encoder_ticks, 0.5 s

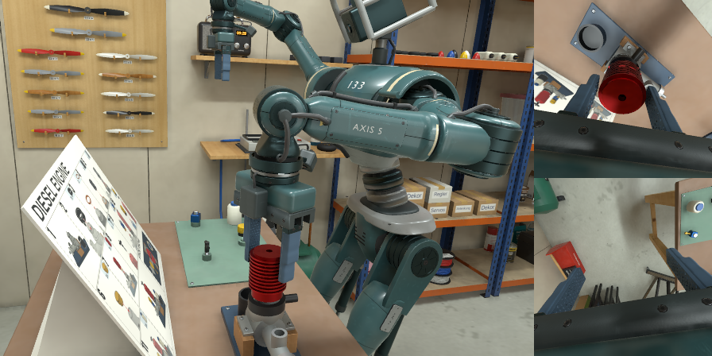R joints -18 135 41 99 135 -95 35, 387 -277 368, 0 0 -100, 0 100 0, 110. L joints 82 72 -74 82 88 -97 34, 462 487 141, 1 -2 -100, -42 91 -2, 62. Torso joints 430. Base. Camera 630 991 403, -29 -92 -26, -96 29 5
1842,3589,2513,3179,3580,966,2449,110,2981,2868,1201,2976,3045,947,2435,62,430,0,0,2048

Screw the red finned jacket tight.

1842,3587,2512,3181,3579,968,2450,110,2974,2869,1208,2976,3045,948,3153,62,432,0,0,2048
